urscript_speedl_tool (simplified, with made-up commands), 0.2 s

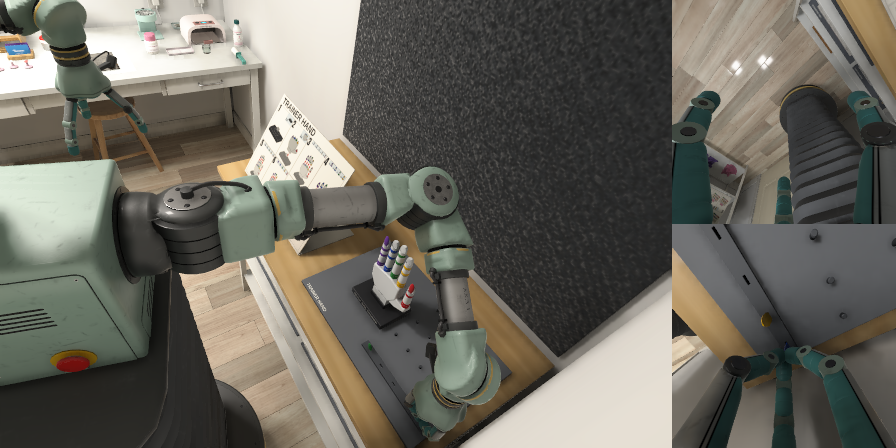R 256 768 226, 0 100 0, 88 0 -47, 0, tips 0 -6 146, 7 4 146, -6 4 146. L -469 483 708, 0 100 0, 96 0 27, 142, tips 0 82 147, 71 -41 147, -71 -41 147. Base. Camera 820, 8 71 70, 99 -11 0

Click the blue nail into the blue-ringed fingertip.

right: speedl(in_tool([0.094, -0.085, -0.154, 0.00, 0.00, 0.00]), a=5)
right: rq_move(254)
right: set_thumb([0.000, 0.000, 0.000])
right: set_index([0.000, 0.000, 0.000])
right: set_middle([0.000, 0.000, 0.000])
left: speedl(in_tool([0.000, 0.000, 0.000, 0.00, 0.00, 0.00]), a=5)
left: rq_move(0)
left: set_thumb([0.000, 0.000, 0.000])
left: set_index([0.000, 0.000, 0.000])
left: set_middle([0.000, 0.000, 0.000])
set_base([0.000, 0.000, 0.00])
